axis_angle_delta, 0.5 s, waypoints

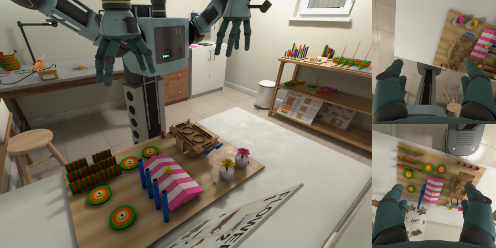R 323 -391 301, 0 0 -100, 0 100 0, 112, tips 19 -66 131, 19 66 131, -19 66 131, -19 -66 131. L 454 -79 333, 0 0 -100, 0 -100 0, 112, tips 19 66 131, 19 -66 131, -19 -66 131, -19 66 131. Base. Camera 733 -669 429, -54 67 -51, 78 62 0

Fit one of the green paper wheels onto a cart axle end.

right position: -0.1 0.4 0.2
left position: -0.1 0.4 0.0
base: 0.7 -2.1 -3.0
